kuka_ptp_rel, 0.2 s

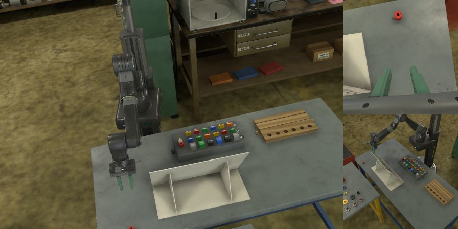R joints -7 51 58 0 55 -1, 749 25 122, 26 4 -97, 15 -99 0, 36. Torso joints 501. Base. Camera 1804 364 1406, -76 -7 -64, -2 100 -9

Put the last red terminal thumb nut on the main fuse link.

PTP_REL {A1 0.70, A2 5.43, A3 -10.85, A4 2.04, A5 3.95, A6 -6.83}
